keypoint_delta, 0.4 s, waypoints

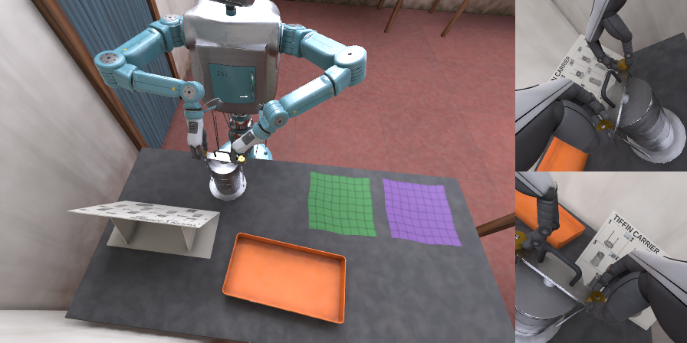R -193 732 523, 10 99 -2, -18 0 -98, 16, tips 16 31 124, 21 61 124, 3 63 124. L -49 731 501, -9 100 2, 85 7 52, 16, tips 16 -33 123, 21 -63 125, 4 -65 125. Base. Camera 965, 1 86 51, 100 -2 0

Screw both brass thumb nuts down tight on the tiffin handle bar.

R498500499509499481492501521t501520493i499488496m501494497 L502500500489499480508500519t500484495i499512496m501508497 B500500500
